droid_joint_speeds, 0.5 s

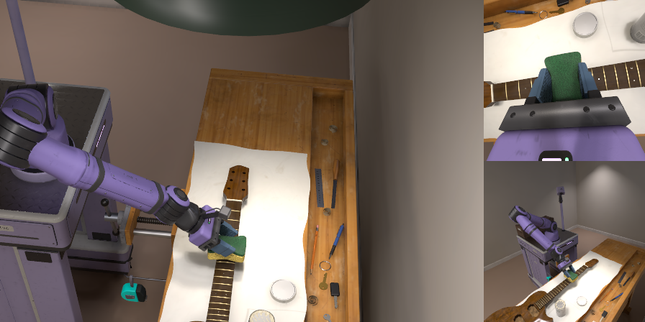R joints 76 55 56 121 -160 19 -71, 803 -350 105, 76 0 -64, -1 -100 -1, 45. Camera 895 -1431 1484, -4 71 -71, 99 10 3

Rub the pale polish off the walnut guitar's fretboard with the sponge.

[0.08, 0.13, 0.09, -0.02, 0.20, 0.04, -0.32, 0.53]
